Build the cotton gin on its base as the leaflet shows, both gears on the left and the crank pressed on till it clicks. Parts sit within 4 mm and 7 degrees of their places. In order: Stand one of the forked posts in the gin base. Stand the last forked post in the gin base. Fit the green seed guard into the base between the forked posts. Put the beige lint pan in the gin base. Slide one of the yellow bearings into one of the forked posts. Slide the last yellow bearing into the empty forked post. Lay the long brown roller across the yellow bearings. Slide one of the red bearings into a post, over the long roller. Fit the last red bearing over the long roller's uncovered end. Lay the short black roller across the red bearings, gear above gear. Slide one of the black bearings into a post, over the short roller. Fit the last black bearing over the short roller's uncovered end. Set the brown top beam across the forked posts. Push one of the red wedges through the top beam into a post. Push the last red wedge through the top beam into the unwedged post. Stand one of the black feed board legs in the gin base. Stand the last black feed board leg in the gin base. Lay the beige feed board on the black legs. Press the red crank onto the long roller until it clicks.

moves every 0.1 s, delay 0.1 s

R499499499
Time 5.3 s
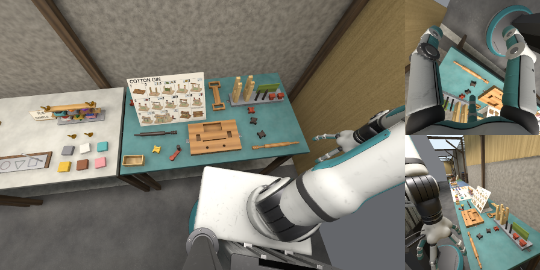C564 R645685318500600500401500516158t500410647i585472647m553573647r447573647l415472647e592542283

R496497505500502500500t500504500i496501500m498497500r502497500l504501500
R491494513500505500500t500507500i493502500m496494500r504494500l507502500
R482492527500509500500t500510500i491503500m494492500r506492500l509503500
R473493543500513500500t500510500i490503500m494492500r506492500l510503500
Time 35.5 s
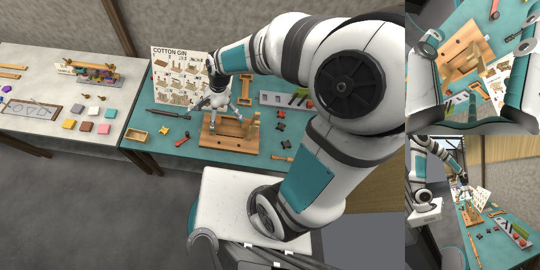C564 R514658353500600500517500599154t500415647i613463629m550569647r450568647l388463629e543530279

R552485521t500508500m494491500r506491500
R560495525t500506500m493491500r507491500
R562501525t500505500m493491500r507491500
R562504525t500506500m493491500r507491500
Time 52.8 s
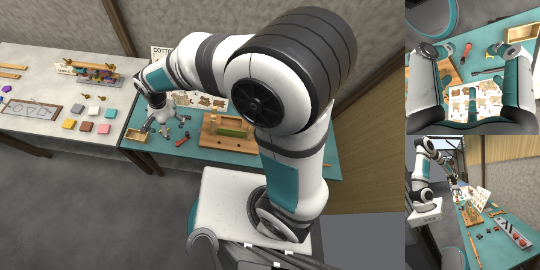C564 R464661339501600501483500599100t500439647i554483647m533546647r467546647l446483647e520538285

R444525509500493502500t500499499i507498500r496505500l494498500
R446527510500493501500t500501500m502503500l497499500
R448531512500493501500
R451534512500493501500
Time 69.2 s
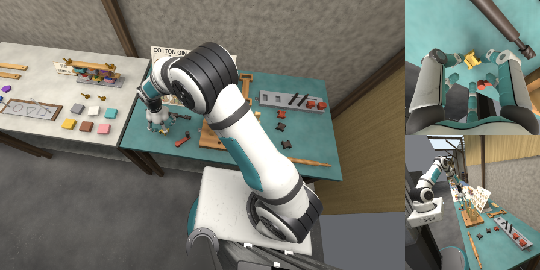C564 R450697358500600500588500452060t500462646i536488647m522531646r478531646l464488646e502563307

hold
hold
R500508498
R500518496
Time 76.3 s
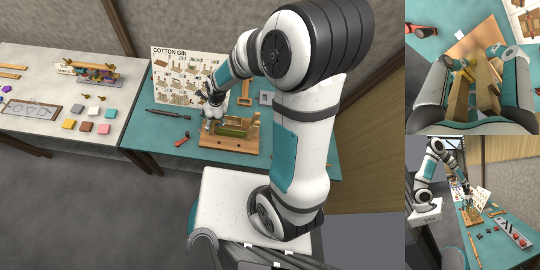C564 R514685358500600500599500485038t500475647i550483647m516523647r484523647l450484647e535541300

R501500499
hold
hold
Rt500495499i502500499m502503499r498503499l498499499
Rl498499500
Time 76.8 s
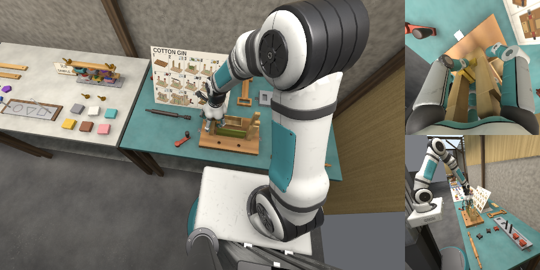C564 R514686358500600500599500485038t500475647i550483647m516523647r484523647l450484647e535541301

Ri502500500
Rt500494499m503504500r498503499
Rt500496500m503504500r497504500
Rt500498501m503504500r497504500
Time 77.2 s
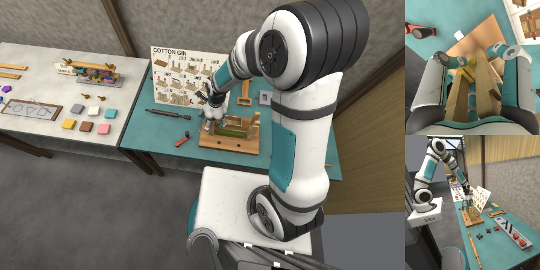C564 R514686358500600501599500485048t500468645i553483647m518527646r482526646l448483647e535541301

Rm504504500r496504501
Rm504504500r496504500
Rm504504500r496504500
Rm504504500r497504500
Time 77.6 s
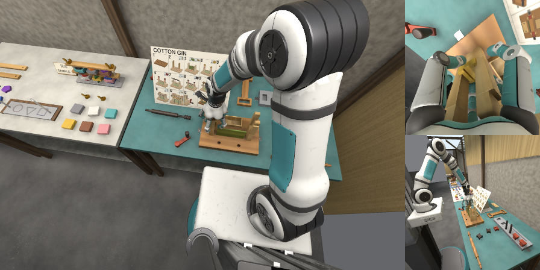C564 R514686358500600501599500485056t500467647i553483647m522531646r478530646l448483647e535541301

Rm503504500r497505500
hold
R501497499m501502500
R501488499r499501500
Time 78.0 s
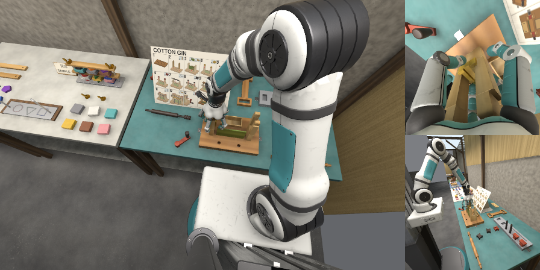C564 R514686358500600500599500485065t500467647i553483647m526535647r474536646l448483647e535541301

R501477499
R501467498
R500462498
R500460499
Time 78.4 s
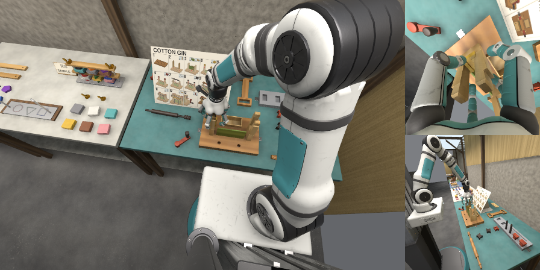C564 R514677357500600501599500485065t500467647i553483647m526536647r474536646l448483647e537537295

R501461500
R501469500
R501479499
R501489499
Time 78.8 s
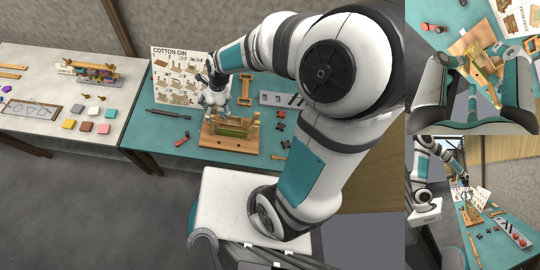C564 R514660358500600501599500485065t500467647i553483647m526536647r474536646l448483647e541532285

hold
hold
hold
R498492503500498501500t500495500i497501500m498497500r502497500l503501500
R495483510500497500500i493502500m497496500r503496500l507502500
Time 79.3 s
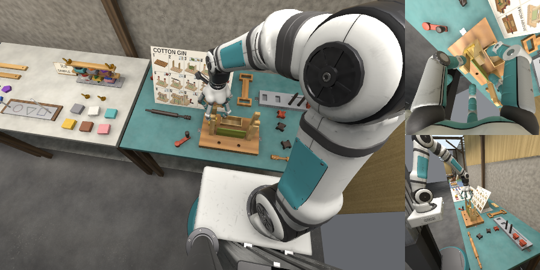C564 R514659358500600501599500485065t500467647i553483647m526536647r474536646l448483647e541532283

R489474522501494500500i490503500l510503500
R483469534500490500500i489503500m497497500r502496500l511504500
R480470541500487500500i489503500l511503500
R479473543500487500500t500504499i496501499m497495499r503496499l504501499
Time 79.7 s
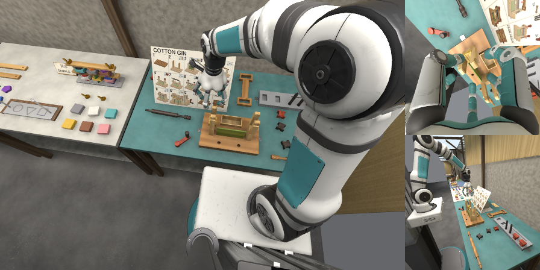C564 R508648368500600501600500494062t500462647i544486647m523532647r477532646l456486647e540533286

R480479539500488500500t500499500m500499500r501500500l501500500
R484487531500490500500t500499500i498501500l502501500
R490495521501494500500i497501500
R495500512501496500500
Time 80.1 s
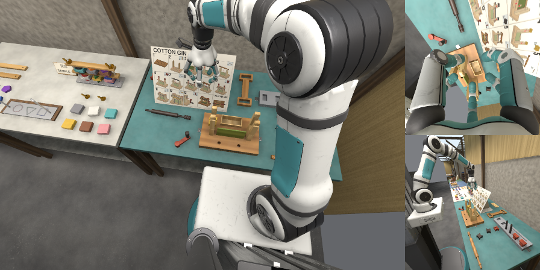C564 R500640385500600500599500513059t500463646i539487646m522530646r478530646l461487647e535539297

R498501504
R500500500
hold
hold
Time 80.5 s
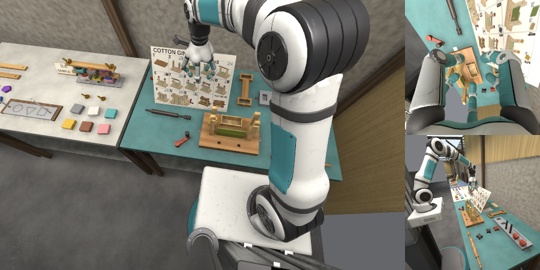C564 R498640388500600500599500516060t500462646i537488646m522530646r478531646l464488647e534540299

hold
B505504500
B514510500
B525516500
B534522500
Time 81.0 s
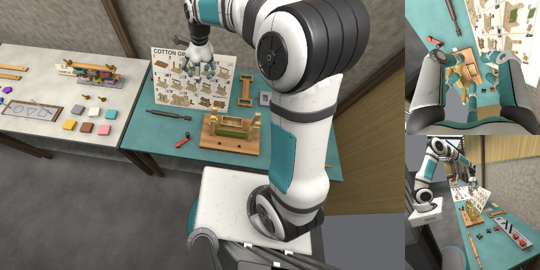C564 R498640389500600501599500516060t500462646i536488646m522530646r478531646l464488647e533541301

B540526500
B544529500
B545530500
B545530500
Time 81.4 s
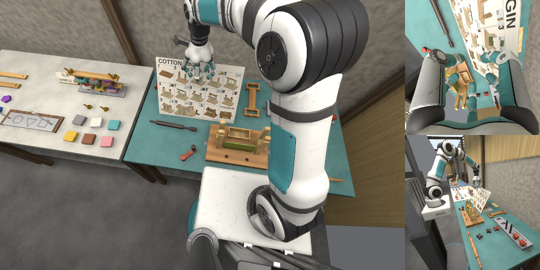C564 R498640388500600501599500516060t500462646i536488646m522530646r478531646l464488647e534540300

B542528500
B537525500
B529520500
B521513500
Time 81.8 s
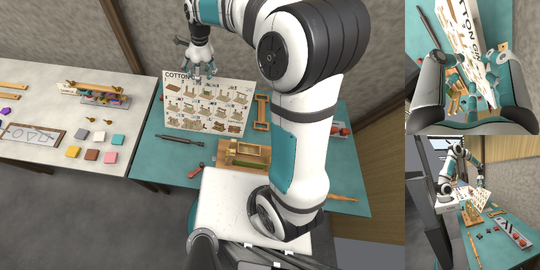C564 R498640388500600500599500516060t500462646i536488646m522530646r478531646l464488647e534540298

B511507500
hold
hold
hold
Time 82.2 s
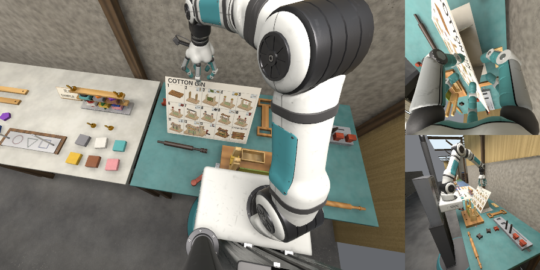C564 R499640387500600501599500516060t500462646i536488646m522530646r478531646l464488647e534540298

hold
hold
hold
hold
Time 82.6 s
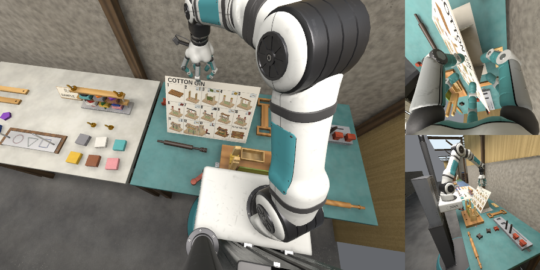C564 R498640388500600501599500516060t500462646i536488646m522530646r478531646l464488647e534540300

hold
R497497506500498500500
R493496515500495500500
R486498529500491500500
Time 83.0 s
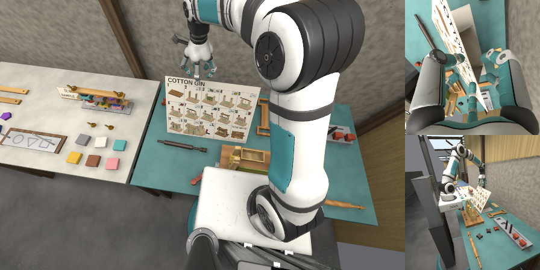C564 R497640391500600501598500519060t500462646i536488646m522530646r478531646l464488647e533541301

R480500540500488500500
R477509545500487500500
R478519543500487500500
R483532534501489501500
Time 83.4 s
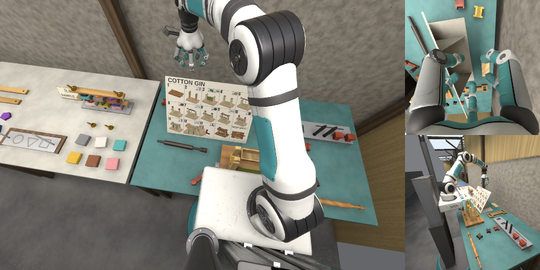C564 R488642408501600500593500536060t500462646i536488646m522530646r478531646l464488647e527554314

R488541525501492501500
R493541514
R497536506501498500500
R500524501
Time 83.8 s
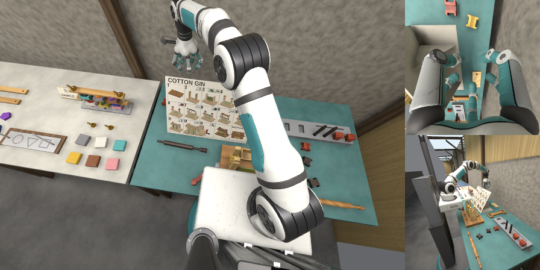C564 R483660418500600499589500545060t500462646i536488646m522530646r478531646l464488647e522571326

R501513499
R501505498
R501502498
hold
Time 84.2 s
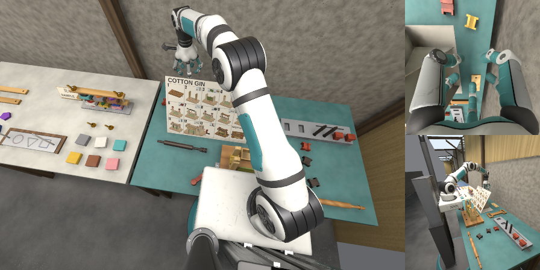C564 R483666419500600500589500546060t500462646i536488646m522530646r478531646l464488647e521574328

hold
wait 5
R503488498
R507476496500502500500
R518464492500506501500
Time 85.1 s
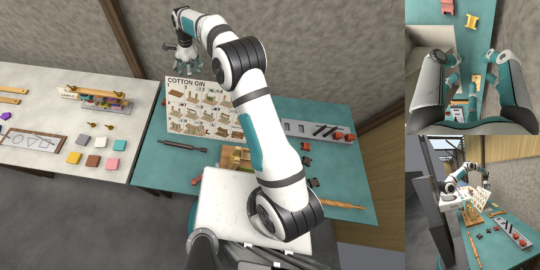C564 R483664418500600500589500546060t500462646i536488646m522530646r478531646l464488647e522573327

R529457488500509501500
R534461487500511500500
R531472487500511500500
R523484490499508500500
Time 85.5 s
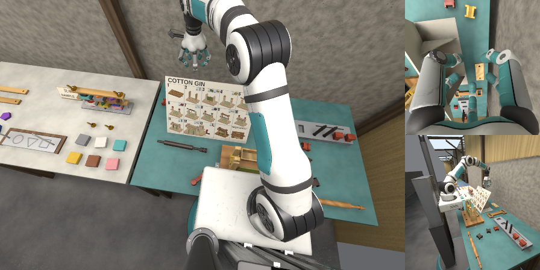C564 R494648414500600501594500534060t500462646i536488646m522530646r478531646l464488647e528560321

R514491494499504500500
R507495497500502499500
R503497498
R501499498500500500500
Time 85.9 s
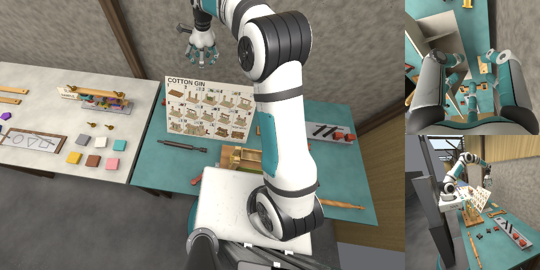C564 R501643412500600500597500526060t500462646i536488646m522530646r478531646l464488647e531555317

hold
hold
hold
R501496499
R501490499e499493501
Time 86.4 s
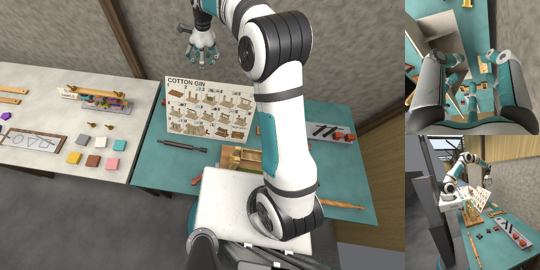C564 R501643412500600500597500526060t500462646i536488646m522530646r478531646l464488647e532555317

R501482498e499484501
R501476498e499480501
R501474498e499481501
R501476499e499482501
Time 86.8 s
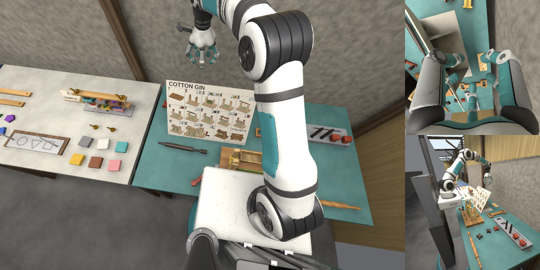C564 R501642412500600500597500526060t500462646i536488646m522530646r478531646l464488647e532556317

R501480499e499483502
R501485499e499483502
R501491499e499488503
hold
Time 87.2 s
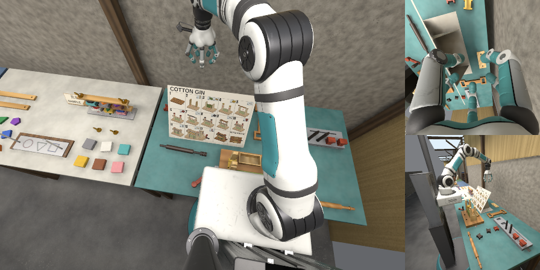C564 R501643412500600500597500526060t500462646i536488646m522530646r478531646l464488647e532556317

hold
R501499498
hold
hold
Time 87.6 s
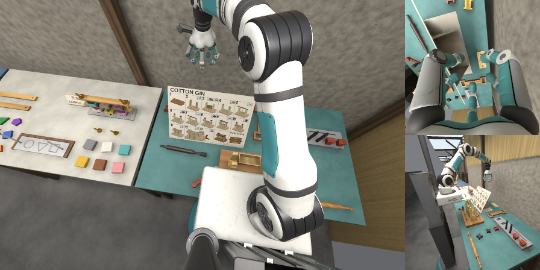C564 R501644412500600500597500526060t500462646i536488646m522530646r478531646l464488647e532555317

B500506500
B500519500
B501533500
B501540500
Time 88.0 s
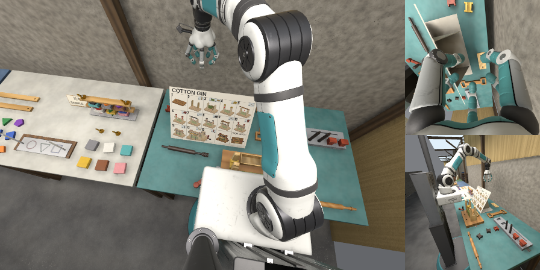C564 R500643412499600500597501526060t500462646i536488646m522530646r478531646l464488647e531555317

B501539500
B501530499
B501515499
hold
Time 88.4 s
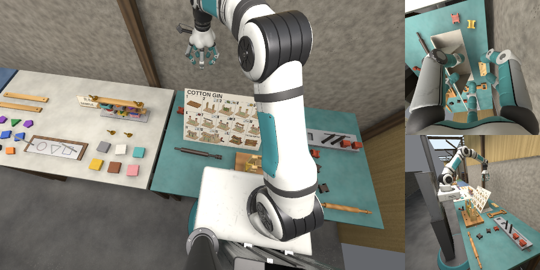C564 R501644411500600500597500526060t500462646i536488646m522530646r478531646l464488647e533555317

hold
hold
hold
hold
